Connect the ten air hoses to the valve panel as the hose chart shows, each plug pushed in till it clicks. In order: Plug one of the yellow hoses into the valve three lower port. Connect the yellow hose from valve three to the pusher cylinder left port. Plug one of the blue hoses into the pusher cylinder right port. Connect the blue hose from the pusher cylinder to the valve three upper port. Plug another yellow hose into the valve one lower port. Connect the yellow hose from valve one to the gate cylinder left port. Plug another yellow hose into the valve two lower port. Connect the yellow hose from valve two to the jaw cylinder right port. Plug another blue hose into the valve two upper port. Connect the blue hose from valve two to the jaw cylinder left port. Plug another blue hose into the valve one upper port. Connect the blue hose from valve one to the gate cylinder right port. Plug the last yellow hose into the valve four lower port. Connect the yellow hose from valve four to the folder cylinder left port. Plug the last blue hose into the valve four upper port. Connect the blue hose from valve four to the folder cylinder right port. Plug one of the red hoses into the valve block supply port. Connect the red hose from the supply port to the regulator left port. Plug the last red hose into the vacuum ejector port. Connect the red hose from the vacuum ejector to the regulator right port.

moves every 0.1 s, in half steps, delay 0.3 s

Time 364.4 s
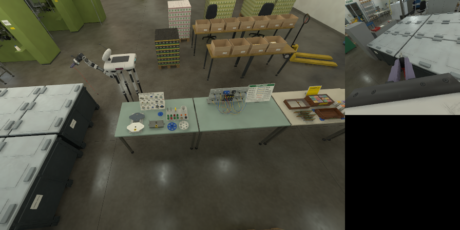C554 R109776684432537437432500573012e128826774

hold
hold
B501500500
hold
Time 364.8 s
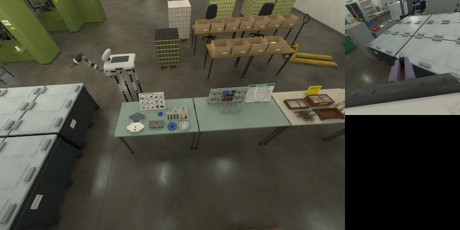C554 R108776684432537437432500573012e127826773

B504501500
B515503500
B529506501
B538508501
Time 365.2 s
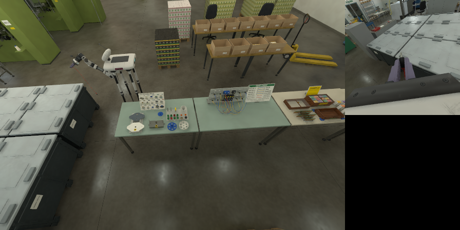C554 R107776684432537437432500573012e126826773

B536508501
B524505500
hold
hold
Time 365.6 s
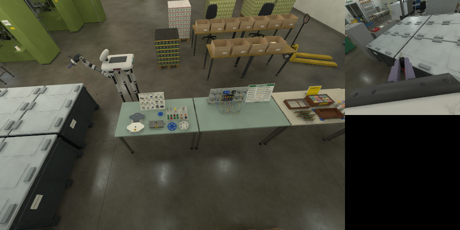C554 R095776680432537437432500573012e113826769

hold
hold
hold
hold
